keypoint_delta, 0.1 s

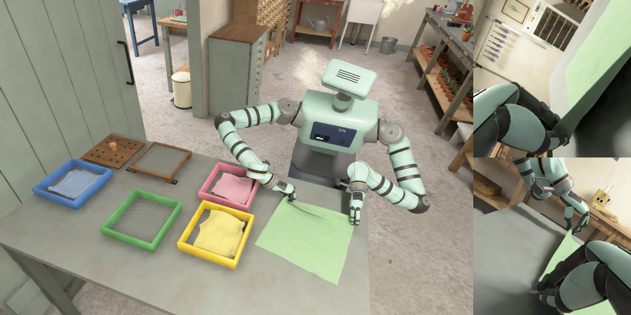R 252 832 772, 30 94 15, 88 -22 -42, 0, tips 10 34 104, 18 39 105, 3 43 106. L 481 829 654, 7 89 -44, 36 39 85, 0, tips 13 -32 105, 18 -42 105, 3 -44 105. Base. Camera 858, 3 63 77, 100 -4 0

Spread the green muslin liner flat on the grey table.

R499500501472507513529493486t503480500i500524501m500518499 L502498501512513529487486471t500518499i500478499m500481500 B500500500
